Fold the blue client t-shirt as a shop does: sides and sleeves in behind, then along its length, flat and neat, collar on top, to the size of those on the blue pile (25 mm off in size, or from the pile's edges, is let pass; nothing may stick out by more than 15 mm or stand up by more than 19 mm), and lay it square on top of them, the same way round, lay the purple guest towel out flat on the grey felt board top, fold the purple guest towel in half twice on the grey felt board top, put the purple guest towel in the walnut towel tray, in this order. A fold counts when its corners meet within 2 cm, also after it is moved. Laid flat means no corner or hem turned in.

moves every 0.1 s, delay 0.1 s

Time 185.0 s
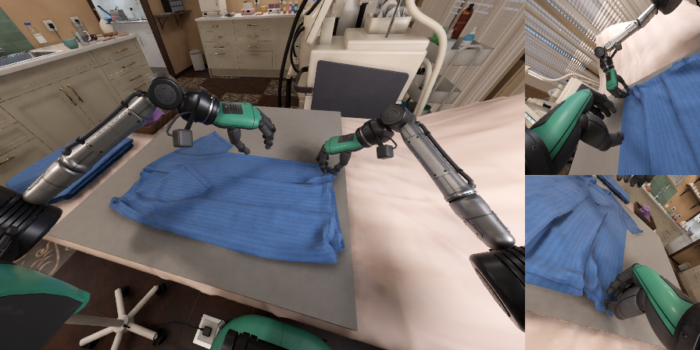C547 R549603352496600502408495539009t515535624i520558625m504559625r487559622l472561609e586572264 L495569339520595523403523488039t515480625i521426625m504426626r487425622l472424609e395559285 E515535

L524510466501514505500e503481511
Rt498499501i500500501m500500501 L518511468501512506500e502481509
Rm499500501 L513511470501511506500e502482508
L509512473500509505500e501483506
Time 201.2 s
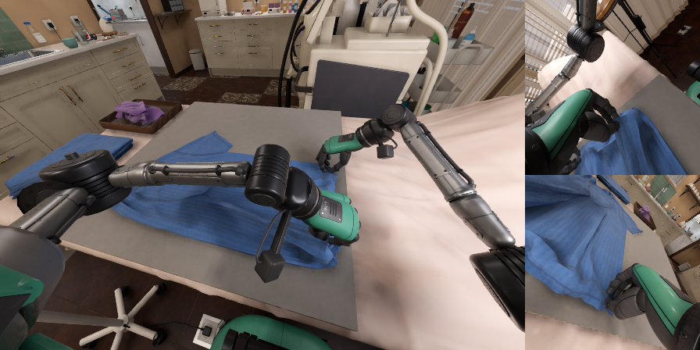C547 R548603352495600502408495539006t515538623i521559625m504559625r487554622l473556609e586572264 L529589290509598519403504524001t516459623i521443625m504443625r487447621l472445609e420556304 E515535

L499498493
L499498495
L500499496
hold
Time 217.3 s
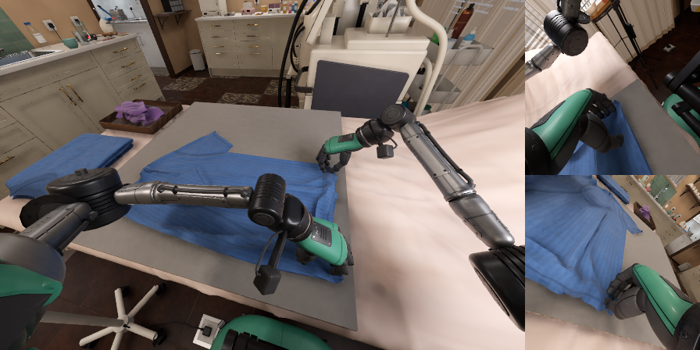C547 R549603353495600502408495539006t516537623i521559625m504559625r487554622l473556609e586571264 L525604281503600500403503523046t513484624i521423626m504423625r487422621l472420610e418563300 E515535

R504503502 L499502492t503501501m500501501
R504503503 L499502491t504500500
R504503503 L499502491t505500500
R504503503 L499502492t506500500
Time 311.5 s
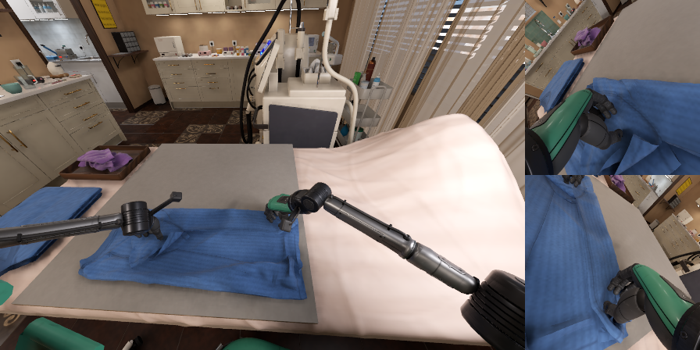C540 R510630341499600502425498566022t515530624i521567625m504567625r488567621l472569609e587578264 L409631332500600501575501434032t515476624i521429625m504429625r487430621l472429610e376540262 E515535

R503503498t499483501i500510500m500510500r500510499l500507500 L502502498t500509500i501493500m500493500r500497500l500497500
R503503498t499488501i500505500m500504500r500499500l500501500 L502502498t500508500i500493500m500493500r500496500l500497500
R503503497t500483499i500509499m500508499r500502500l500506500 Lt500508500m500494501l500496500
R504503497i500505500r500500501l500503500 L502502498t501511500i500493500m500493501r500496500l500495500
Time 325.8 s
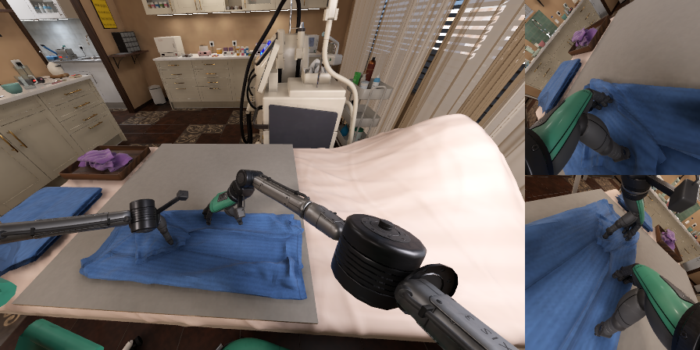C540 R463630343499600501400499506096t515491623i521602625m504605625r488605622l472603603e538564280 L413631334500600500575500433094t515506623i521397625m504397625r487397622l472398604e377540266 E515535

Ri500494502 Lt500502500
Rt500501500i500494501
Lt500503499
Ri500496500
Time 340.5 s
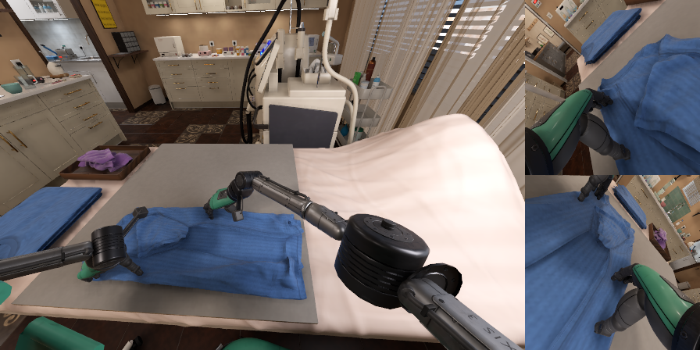C540 R463630349500599513400498510092t517493623i521596627m504604625r488605622l472603603e539564281 L395631304499600500599501483095t515508624i521401626m504396626r487395622l473400604e373538246 E515535

Li500504501
Ri500497500 Li500504501m499502500
Ri500498500 L500502499
Rt502500500 Li500503501
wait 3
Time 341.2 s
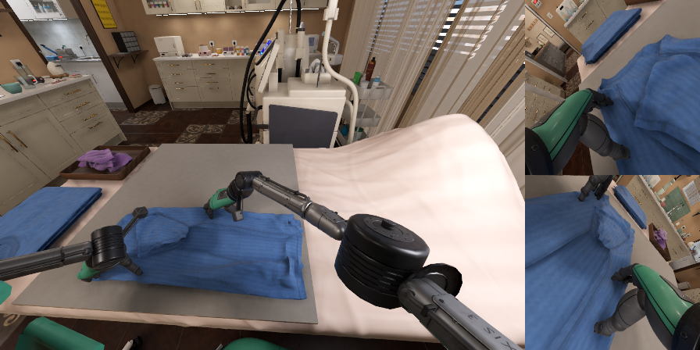C540 R463630349500599513400498509092t517493623i521596626m504604625r488605622l472603603e539564281 L395631304499600501599501483092t515507623i521403627m504396625r487395622l473399604e373538245 E515535

Li500502500m499501500
hold
Li500501500
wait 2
Rt500501500i500497500 Lt501499500
Ri500497500 Lm499501500
Rt501500500i500496501 L500502498i501503500
Rt501500500i500495501 L500502495
L500501492
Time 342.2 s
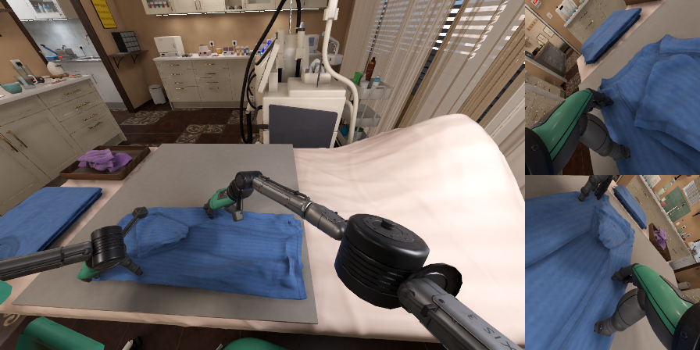C540 R463630349500599513400498509091t517494623i521596626m504604625r488605622l472603603e539564281 L395631304499600500599501483092t516506623i521402626m504396625r487395622l472399604e373538245 E515535

Ri500495501 L500501491t499500500i500503501m499500501
L499502492i499504502
Li499504501
Rt500499500 L500502497
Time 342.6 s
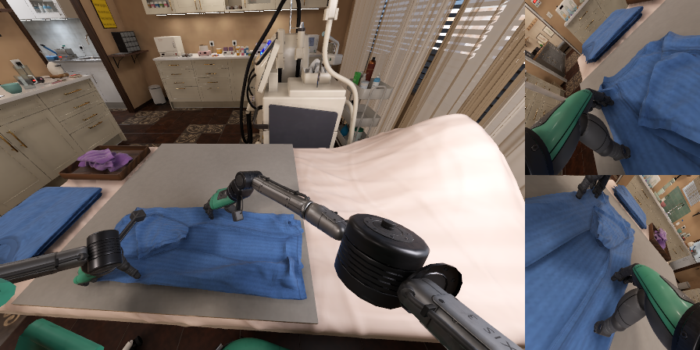C540 R463630349500599513400498509091t517493623i521595627m504604625r488605622l472603603e539564281 L395631302500600501599501483091t516506623i522404627m504396626r487395622l472399604e373537243 E515535

Rt499500500 Lt499503500i499502500
Rt499500500 Lt499504500i499501500
Rt500501500 Lm500499500
hold
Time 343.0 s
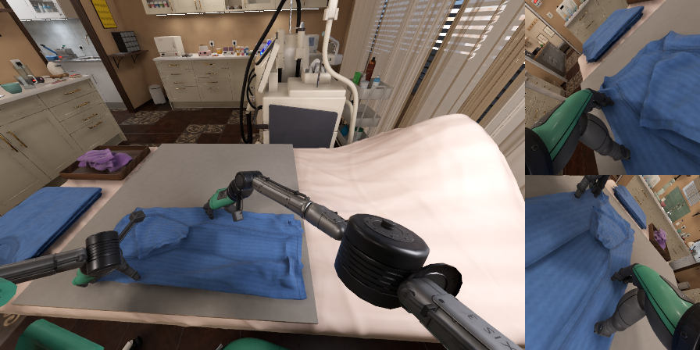C540 R463630349499599513400498510091t517493623i521595627m504604625r488605622l472603603e539564281 L395631301499600501599501483093t515509623i521405627m504396626r487395622l472398604e373537243 E515535

R501500500 L500499498i499501500
R501496500 L500495498e501502493
R501489499 L500489499i499501500m499500499e500501487
R501483498t499497501i500498500 L500483500i500496499
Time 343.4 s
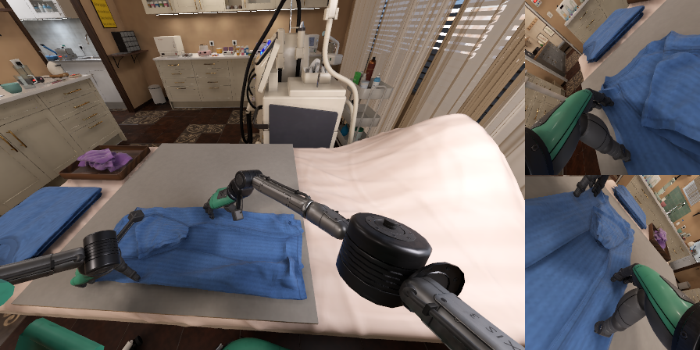C540 R463629348500599513400499510089t517494623i521592627m504604625r488605622l472603603e540564281 L395630300500600500599500483095t515510623i520406627m504395626r487395622l472398604e373537241 E515535

R504479497498502500500t498496501i500508499 L501479502500503500500i501492499
R511480496496505500500i500512498 L501479504500508500500i501492498m501500500
R517482495495506501500i500510498 L501482507500510500500i501495499
R522485495495505501500i500505499e531494504 L502485508500510500500
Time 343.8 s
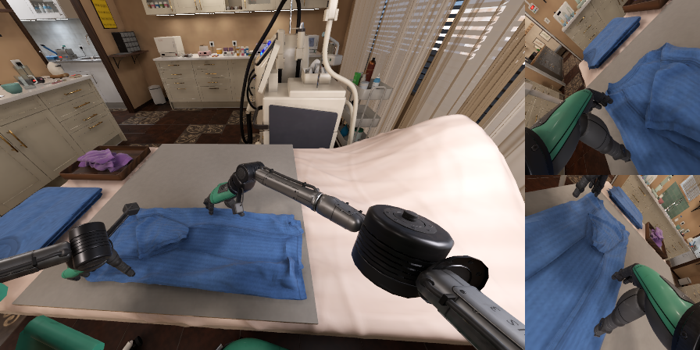C540 R466621347501600510401499514096t515490624i521601626m504604625r488605622l472603603e546562283 L395622302500600500597500476096t515510623i521398625m504396625r487395622l472398604e374537235 E515535

R524488495495505501500 L503487509500508500500i500499500
R525488495496504500500 L503488510500507500500
R523490495497503500500 L502489510500506500500
R520491495497503500500 L502490508500505500500
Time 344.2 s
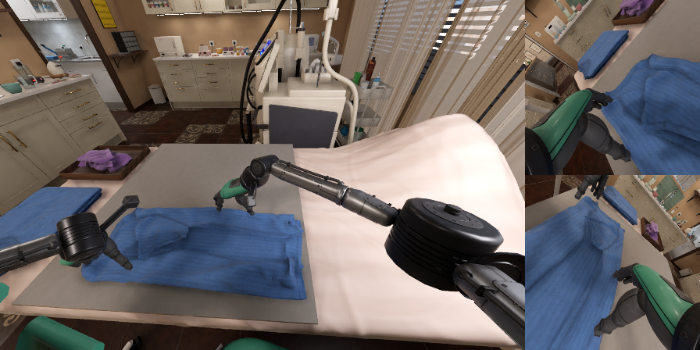C540 R476616345500600504402499520096t515490624i521604625m504604625r488605622l472603603e559560283 L396617306500600500594500465096t515510623i521396625m504396625r487395622l472398604e374536232 E515535

R516493496497503500500 L501492506500504500500
R512495497 L501495505500503500500
R507497499 L500497503
hold
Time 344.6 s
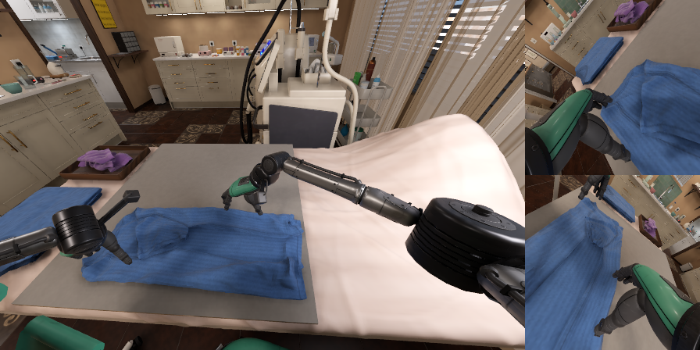C540 R482613343500600501403500524096t515490624i521604625m504604625r488605622l472603603e567559283 L397614308500600500592500460096t515510623i521396625m504396625r487395622l472398604e374535232 E515535

hold
hold
R501500498m500499500r500499500 L502499502500503500500i500501500r500501500
R503499496t500502501i500498501m500498501r500498500l500499501 L505498506500506500500t500498501i500502501m500502501r500502500l499500500
R506498493r500498500 L508497510500510500500
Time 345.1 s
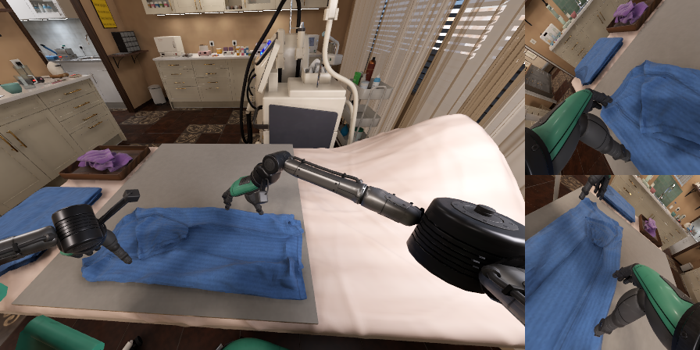C540 R482613343500600501403500523096t515490624i521604625m504604625r488605622l472603603e567559283 L397613309500600500591500459096t515510623i521396625m504396625r487395622l472398604e374535232 E515535

R508498491500499500500t500503500i500497500m500497500 L510497512500513500500t500496501i500503500m500503500r500502500l500501501
R510498490t500504501i500498501m500499500r500497500l500499501 L512496515500516499500t500495502i500503501m499500500r500502500
R511498489499499500500t500502500m500499500r500499500l500498501 L515496516500519499500t500491502i500504501m500501500r500504500l500501501e500502503
R511497488499499500500t500502500i500499500r500496500 L516495517501520500500t500498500i500502500m500503500
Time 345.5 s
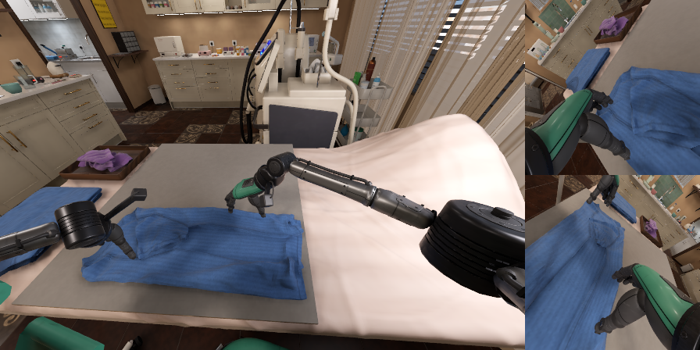C540 R485613340500600501403500523092t515493624i521600626m504601625r488602622l472601604e572559281 L401612314500600499582500443092t515507625i521400626m504398625r487398622l472400605e374535234 E515535

R510497487500498500500t500506501i500496501m500498500r500495500l500497501e516497496 L517495517501519500500t500501500i500501500m500501500r500504500l500503501
R511498488t500503500i500497500m500496500r500496500l500498501e516497495 L517495517500519500500t500504499i500498499m500501500r500502500
R511498488500499500500t500503500i500497500m500496500r500496500e515498495 L518496516500519500500t500499499i500502499m500504500r500504500l500501501
R511498488499499500500i500498499m500495500l500498501e514499494 L519497515501519499500t500498499
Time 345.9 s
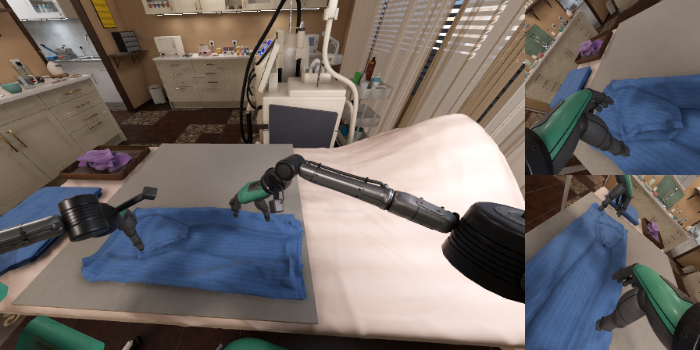C540 R490611335500600501402500521085t515498625i521597626m504599626r488597622l472597606e579558279 L408610321500600499563500423089t515505625i521401626m504400626r487403622l473405607e374535237 E515535

R510499488499498500500t500503500i500498500m500495500r500496500 L520497514501519499500t500498500i500504500m500504500r500504500l500501500
R510499488i500497500m500496500 L520497513500519500500t500496500i500504500m500505500
R510499488500499500500t500501500i501500500m500500499r500496500l501496502 L521497512500519500500m500501500r500504500l500502501
R510499488500499500500t500506500i500497500m500499500 L521498512500519500500t500500499m500501500r500502500
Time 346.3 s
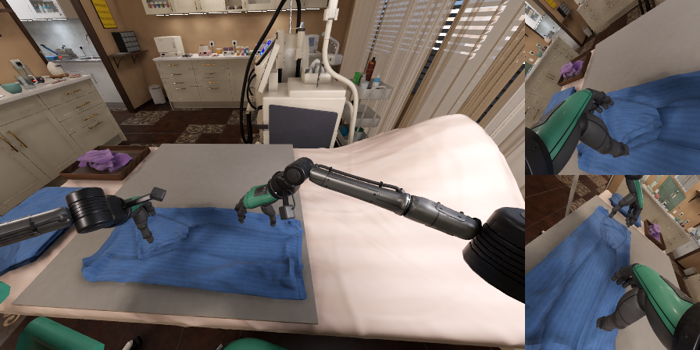C540 R494611330500600501402500519078t515501625i521594626m504593626r488593622l472596607e585558277 L416609327500600500539500408081t515502625i521406625m504405626r487407622l473406607e373535241 E515535

R510500488500498500500t500503499m500495500r500497500l500496502 L522498511500520500500t500497500i500504500m500505500r500503500l500503501
R510500488t500503499l500498501 L523499509500519499500t500496500m500505500
R509500488499499500500t500502500i500498500m500495500r500497500l500498501 L524499508501519499500t500495500i500504500m500505500r500503500l500502501
R509500488499499500500i500498499m500498500 L525500508501519499500t500499500i500501500m500500499
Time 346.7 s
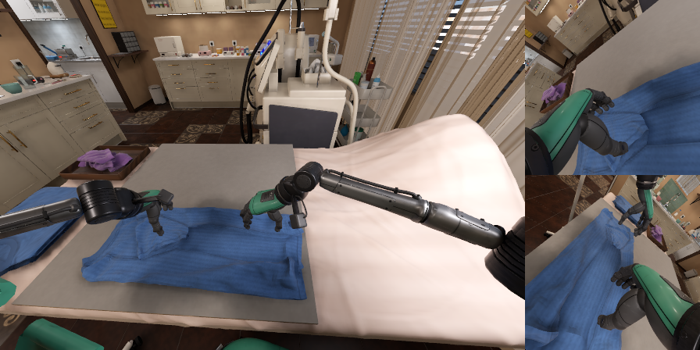C540 R498611325500600501401500517071t516505624i521592626m504589625r488590622l472591609e590558273 L425609331500600499512499401072t515497625i521411625m504410626r487410622l473409608e373535246 E515535

R510500487t500502500i500498499m500498500r499498500l500498500 L527500508500519500500t500495500i500504500m500502499r500503500l500502501
R510500487500498500500i500496500 L528499508500519500500t500498500i500502500m500502500
R511501487t500503500i500498500r500498500l500498500 L528499508500519500500t500497500i500502500m500501500r500502500l500503500
R511501487t500508500i500496500m500497500 L529500508500519499500t500493500i500504500m500503500
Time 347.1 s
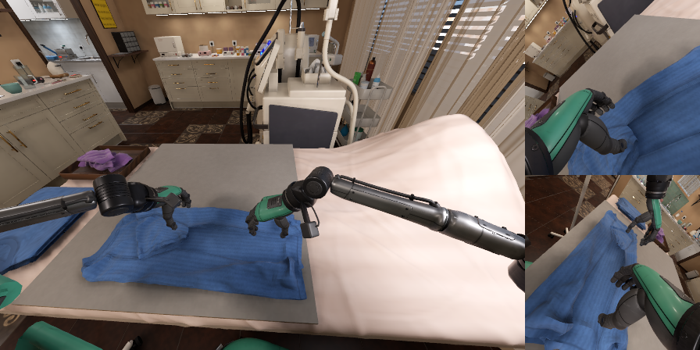C540 R502611319500600501401500515065t516507624i521588625m504587625r487587622l473588609e595559270 L436609335500600500485500401064t515493624i521414625m504413625r487413622l473411609e374536253 E515535

R510501487500499500500t499503500i500496500m500497500r500497500l500498500 L529500508500519499500t500497500i500503500m500504500r500503500l500502500
R509502488500498500500t500504500m500498500 L530500508500520500500t500497500i500503500m500502500r500502500
R509502488t500499500m500498500l500498500e510497492 L530499508501519500500m500501500r500502500l500502500
R509502488499499500500t500502500i500499500m500499500r500498500e510497492 L531499508500519500500t500498500r500502500
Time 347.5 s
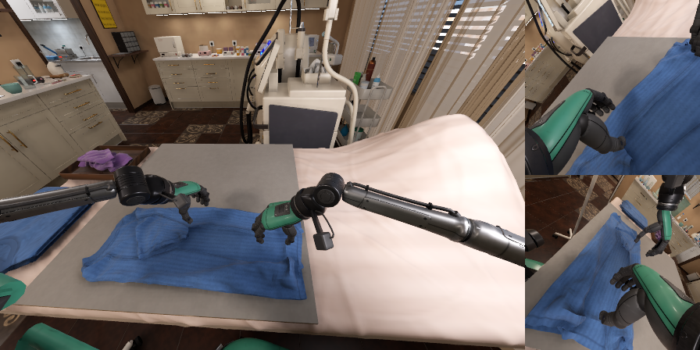C540 R507612314500600501401500513057t515512624i521584625m504584625r487584622l473586609e600559266 L449609338500600500458500409057t515489625i521417625m504416625r487416622l473414609e376537263 E515535

R509502488499498500500t500507500i500496500m500498500r500497500l500498500e510498492 L531499508500519499500t500493500i500504500m500502500r500503500l500502500
R508502488t499500500i500499500m500499500l500498500 L531500508500519499500t500501500i500501500m500500501
R507502489500499500500t500504500i500497500m500497500r500497500l500497500 L531500507501519500500t500496500i500503500m500502500r500503500l500503500
R507502489500499500500t500498500 L531499507501520500500t500501500i500501500m500502500r500502500l500501500
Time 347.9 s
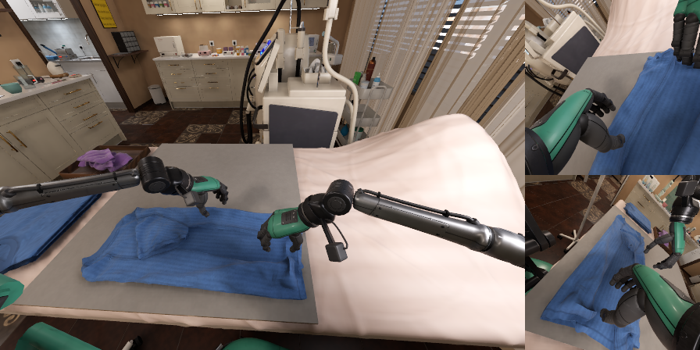C540 R510613309500600500401500511050t515516624i520581625m504582625r487582622l473583609e604558263 L462608341500600499434500424051t515485625i521420625m504417625r488419622l473416609e380539273 E515535

R506502489t500502500m500499500r500497500l500498500 L532500506500520499500t500499500m500501500r500502500l500503500e516500528
R507503489500499500500t500507499i500496500m500498500 L537501506500519499500t500494499i500504500m500502500e521500532
R507504488t500499500i501500500m500499500r500498500l500498500 L542502505500519500500t500498500i500503500m500505500r500503500l500503500
R507504488500499501500t500503500i500497500m500498500l500498500 L545505502500519500500r500502500
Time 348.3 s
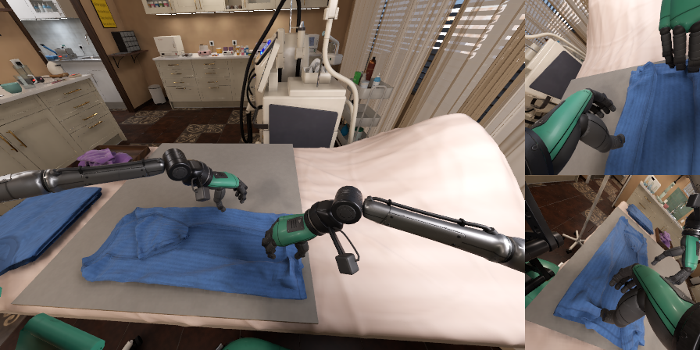C540 R513614305500600501400500510046t515518624i520579625m504580625r487578622l473581609e607558259 L476608344500600500416500446048t515484624i521422625m504418625r488421622l473420609e387540286 E515535

R506504488500498501500t500499500i500498500m500498500r500498500l500498500 L545507500500519500500t500498500i500502500m500501500r500503500l500502500
R506505489t500502500i500499500m500499500r500498500l500498500 L544508498500518500500t500492499i500504500m500500499
R505506489t500507499i500497499m500498499r500497500l500497500 L544509496500518500500t500501500i501500500m500501500r500503500l500502500
R505506490500499500500t500499500i500499500m500499500 L544510495501518499500t500497500i500502500m500503500l500502500
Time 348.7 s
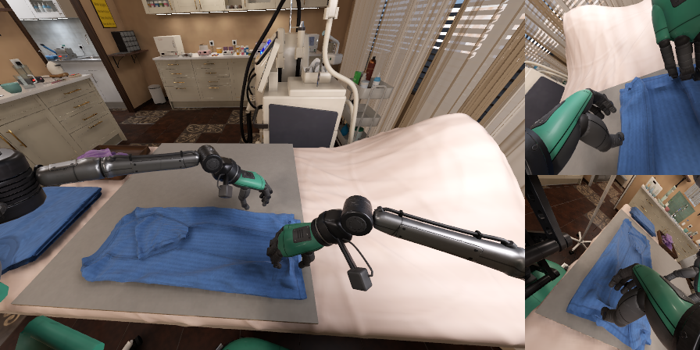C540 R515616300499600501400499508043t515519624i521576625m504578625r487576622l472578609e610558255 L494611344500600499404499471040t515479624i521426625m504422625r488424622l473422609e400543299 E515535

R504506491500499501500t500503500i500497500m500498500r500498500l500498500 L543511494501517499500t500501500i500501500m500501500r500502500l500501500
R503505493t500498500i500499500 L538511493500515499500i500501500l500502500e534509517
R502505494m499500500r500499500l500499500 L533509493500513500500t500496500i500502500m500501500r500501500
R502504495500499500500t500504500i500498500m500499500 L525507495500510500500t500500501i500501500
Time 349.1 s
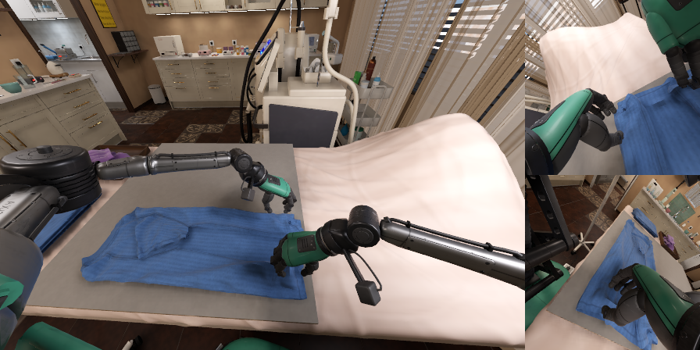C540 R517618296498600501400498507038t515522624i521574625m504576625r487574622l472576609e612559252 L512616342500600500400500495038t515479624i521427625m504424625r488426622l473424609e415548308 E515535

R501503496t500500501i500499500m500498500 L518505496500507499500t500499500i500501500m500500501
Rt500501500m500499500 L509502498t500502500i500499500m500503500
Rt500498500m500497500 L502501499501501500500
Rm500498500
